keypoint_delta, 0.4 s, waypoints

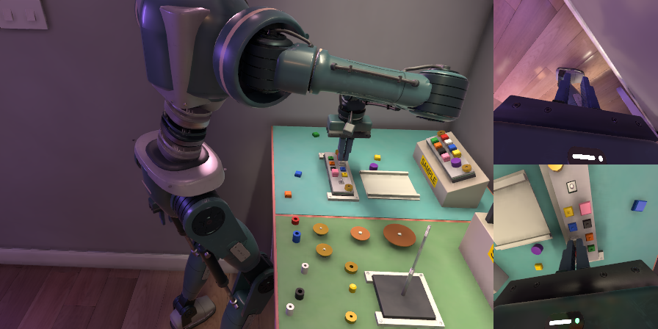R 281 602 908, 0 100 0, -100 0 5, 5. L -304 1051 1117, -1 100 -3, 84 3 55, 21. Base. Camera 1454, 1 57 82, 100 -1 0

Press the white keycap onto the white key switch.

R500519499504499501495499501 B500500500
